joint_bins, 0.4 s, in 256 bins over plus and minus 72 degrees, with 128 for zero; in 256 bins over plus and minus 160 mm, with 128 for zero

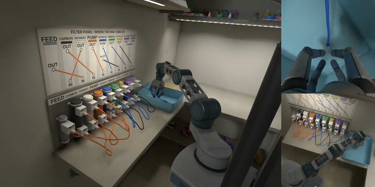R joints 41 -17 62 39 2 69 -42, 714 -350 907, 15 -8 -99, 95 28 12, 30, tips 0 -24 157, 24 0 157, 0 24 157, -24 0 157. Torso joints 578. Base. Camera -102 664 1472, 64 -65 -40, -68 -72 8

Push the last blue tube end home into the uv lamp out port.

136 117 127 137 129 121 132 49 128 128 128 128 128 128 128 128 128 128 128 128 129 128 128 128
